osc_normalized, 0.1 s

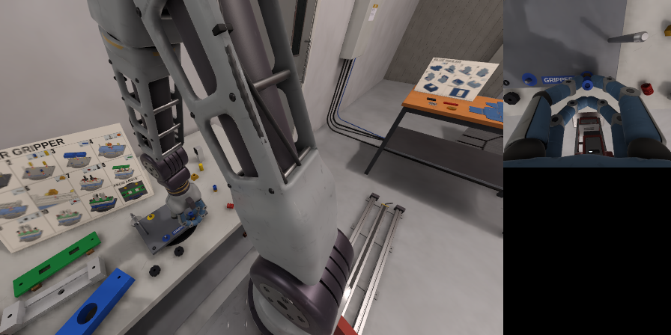R 618 28 59, -1 -4 -100, 1 -100 4, 7, tips 18 -11 145, 18 12 146, -18 5 145, -18 -4 145. Base. Camera 258 129 564, 51 -54 -66, -73 -69 0

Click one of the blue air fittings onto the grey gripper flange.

[-0.001, 0.002, -0.026, 0.000, 0.000, 0.000, 1.00, 0.000, 0.000, 0.000, 0.000, 0.000, 0.000, 0.000, 0.000, 0.000, 0.000, 0.000, 0.000, 0.000, 0.000, 0.000]
